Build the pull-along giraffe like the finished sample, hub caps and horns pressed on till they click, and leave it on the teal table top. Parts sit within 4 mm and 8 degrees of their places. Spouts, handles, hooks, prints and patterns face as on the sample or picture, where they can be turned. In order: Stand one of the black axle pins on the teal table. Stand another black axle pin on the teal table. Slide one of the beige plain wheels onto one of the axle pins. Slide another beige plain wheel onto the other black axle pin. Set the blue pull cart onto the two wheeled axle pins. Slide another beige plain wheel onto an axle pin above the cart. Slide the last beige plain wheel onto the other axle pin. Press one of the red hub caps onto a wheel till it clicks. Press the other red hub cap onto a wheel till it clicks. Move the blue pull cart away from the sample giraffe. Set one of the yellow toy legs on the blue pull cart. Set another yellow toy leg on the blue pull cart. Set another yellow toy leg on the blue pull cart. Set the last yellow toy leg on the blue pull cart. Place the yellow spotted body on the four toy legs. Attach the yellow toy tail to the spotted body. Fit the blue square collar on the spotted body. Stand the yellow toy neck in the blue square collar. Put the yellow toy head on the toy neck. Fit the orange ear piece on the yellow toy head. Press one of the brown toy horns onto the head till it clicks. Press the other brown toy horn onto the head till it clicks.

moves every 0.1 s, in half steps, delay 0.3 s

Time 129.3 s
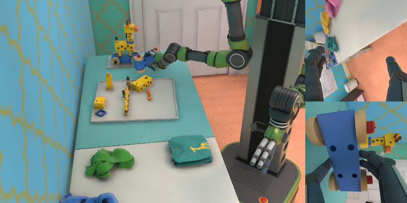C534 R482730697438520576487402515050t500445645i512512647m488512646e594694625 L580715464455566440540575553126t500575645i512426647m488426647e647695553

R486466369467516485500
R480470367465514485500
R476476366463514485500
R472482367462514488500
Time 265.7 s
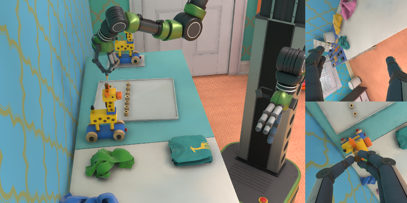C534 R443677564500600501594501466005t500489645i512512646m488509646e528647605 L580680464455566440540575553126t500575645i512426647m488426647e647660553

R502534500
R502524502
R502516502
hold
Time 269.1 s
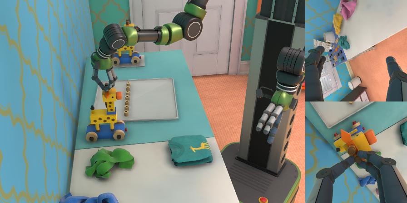C534 R442693561502600494594496466003t500490644i512511645m488508646e528648606 L580680464455566440540575553126t500575645i512426647m488426647e647660553

Rt500498500i500502500m500502500
R502496502t500497500i500503500m500503500
R502484502t500496500i500504500m500504500
R502470502t500492500i500507500m500510500
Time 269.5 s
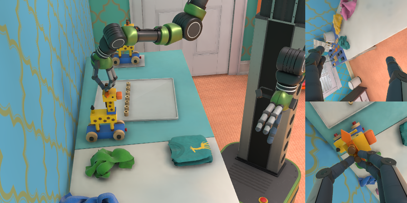C534 R442693561502600494594496466006t500488644i512513646m488510646e528648607 L580680464455566440540575553126t500575645i512426647m488426647e647660553

R503454504t500494501i500505501m500511500
R505442509t500495501m500507500
R511432523t500489501i500510501m500511501
R518424542t500482500i500517500m500517500
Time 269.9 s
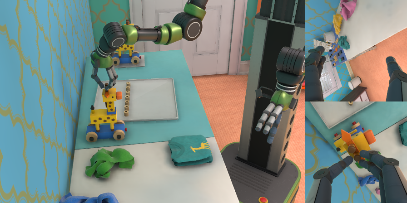C534 R442690561502600494594496466018t500482644i512518646m488516646e528648606 L580680464455566440540575553126t500575645i512426647m488426647e647660553

R528426567t500476500i500524500m500523500
R533430584t500475500i500525500m500525500
R536444594
R536456592
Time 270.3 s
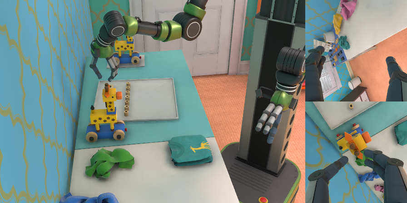C534 R444678566502600494594496466047t500467646i512531647m488532647e529649609 L580680464455566440540575553126t500575645i512426647m488426647e647660553

R532474576
R525484557
R515492534
hold
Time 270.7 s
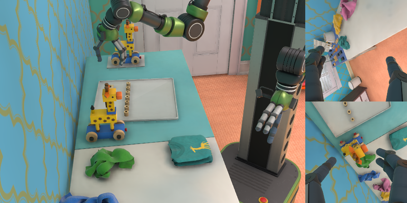C534 R449669581502600493594496466088t500447646i512552647m488552647e533653615 L580680464455566440540575553126t500575645i512426647m488426647e647660553

hold
hold
hold
hold
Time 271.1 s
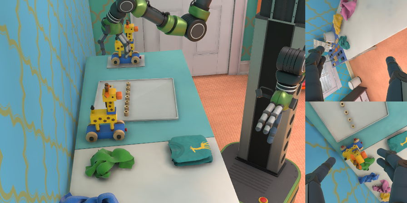C534 R452668587502600494594496466089t500446646i512552647m488553647e535654617 L580680464455566440540575553126t500575645i512426647m488426647e647660553

hold
hold
hold
hold
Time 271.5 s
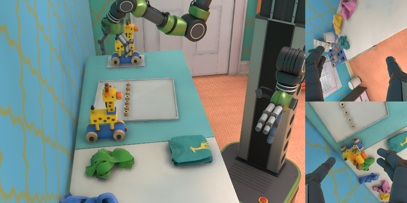C534 R452668587502600494594496466089t500446646i512552647m488553647e535654617 L580680464455566440540575553126t500575645i512426647m488426647e647660553

hold
hold
hold
hold
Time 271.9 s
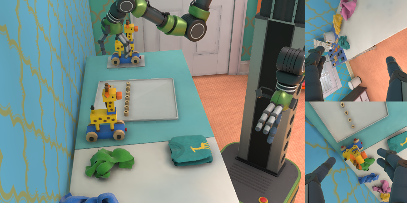C534 R452668587502600494594496466089t500446646i512552647m488553647e535654617 L580680464455566440540575553126t500575645i512426647m488426647e647660553

done
